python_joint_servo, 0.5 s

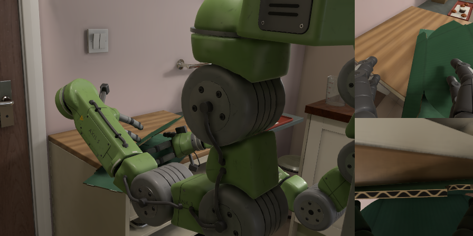R joints -9 -7 25 98 46 -62 -102, 622 -8 892, 77 53 -36, -56 83 1, 126, tips 17 -101 127, 18 102 129, -18 102 129, -18 -102 129. L joints 11 -13 78 54 78 -102 73, 625 117 979, 55 -63 -55, -75 -66 0, 126, tips 18 73 146, 18 -73 147, -18 -73 147, -18 73 147. Torso joints 616. Base. Camera -285 562 1327, 77 -57 -29, -58 -81 5
right.servo_j([-0.164, -0.129, 0.430, 1.713, 0.810, -1.076, -1.777])
right.gripper.move(0.126)
right.move_thumb(0.017, -0.101, 0.127)
right.move_index(0.018, 0.102, 0.129)
right.move_middle(-0.018, 0.102, 0.129)
right.move_ring(-0.018, -0.102, 0.129)
left.servo_j([0.189, -0.223, 1.362, 0.942, 1.359, -1.778, 1.269])
left.gripper.move(0.126)
left.move_thumb(0.018, 0.073, 0.146)
left.move_index(0.018, -0.073, 0.147)
left.move_middle(-0.018, -0.073, 0.147)
left.move_ring(-0.018, 0.073, 0.147)
torso.move(0.616)
base.move(0.000, 0.000, 0.000)

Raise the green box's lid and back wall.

right.servo_j([-0.172, -0.135, 0.410, 1.702, 0.800, -1.050, -1.798])
right.move_thumb(0.023, -0.099, 0.129)
right.move_index(0.018, 0.109, 0.122)
left.servo_j([0.282, -0.044, 1.237, 0.825, 1.548, -1.710, 1.098])
left.move_thumb(0.018, 0.073, 0.147)
left.move_ring(-0.018, 0.078, 0.145)
torso.move(0.615)
